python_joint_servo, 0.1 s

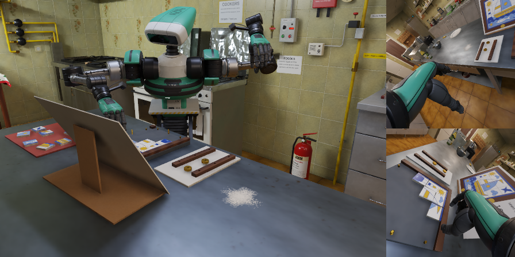R joints 91 69 -81 110 85 -46 4, 554 -194 81, 13 11 -98, 78 61 17, 36, tips 16 11 124, 16 81 125, 7 43 70, -10 42 60, -22 40 55. L joints 103 99 -46 125 96 -88 29, 379 366 307, 16 0 -99, -99 0 -16, 96, tips 15 12 123, 21 -106 124, 4 -106 125, -13 -107 122, -28 -104 102. Torso joints 217. Base. Camera 1627 68 468, -94 2 -34, 3 100 -1
right.servo_j([1.591, 1.197, -1.406, 1.913, 1.488, -0.804, 0.068])
right.gripper.move(0.036)
right.move_thumb(0.016, 0.011, 0.124)
right.move_index(0.016, 0.081, 0.125)
right.move_middle(0.007, 0.043, 0.070)
right.move_ring(-0.010, 0.042, 0.060)
right.move_little(-0.022, 0.040, 0.055)
left.servo_j([1.790, 1.723, -0.803, 2.188, 1.669, -1.539, 0.507])
left.gripper.move(0.096)
left.move_thumb(0.015, 0.012, 0.123)
left.move_index(0.021, -0.106, 0.124)
left.move_middle(0.004, -0.106, 0.125)
left.move_ring(-0.013, -0.107, 0.122)
left.move_little(-0.028, -0.104, 0.102)
torso.move(0.217)
base.move(0.000, 0.000, 0.000)

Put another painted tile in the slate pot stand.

right.servo_j([1.589, 1.298, -1.392, 1.941, 1.400, -0.851, 0.222])
right.move_thumb(0.016, 0.012, 0.124)
right.move_index(0.015, 0.082, 0.125)
right.move_middle(0.007, 0.043, 0.074)
right.move_ring(-0.010, 0.040, 0.064)
right.move_little(-0.021, 0.040, 0.058)
